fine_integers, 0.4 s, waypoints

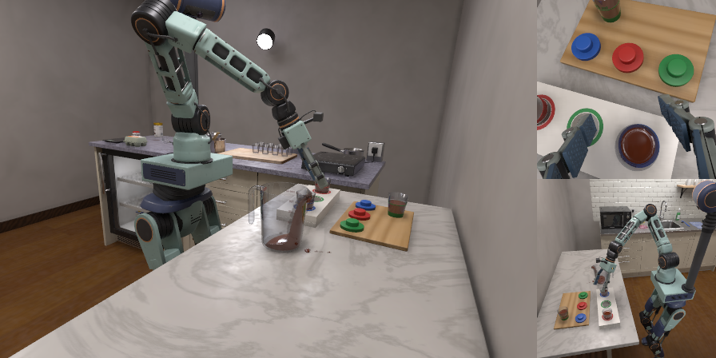R 503 14 130, 44 27 -86, 53 -85 0, 83. Base. Camera 761 -850 351, -43 87 -25, 89 45 4
50288,1442,12994,-27879,-7941,-7683,8267,0,0,0

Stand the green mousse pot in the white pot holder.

60202,7977,13857,-28754,-5487,-8144,8269,-3,8,0
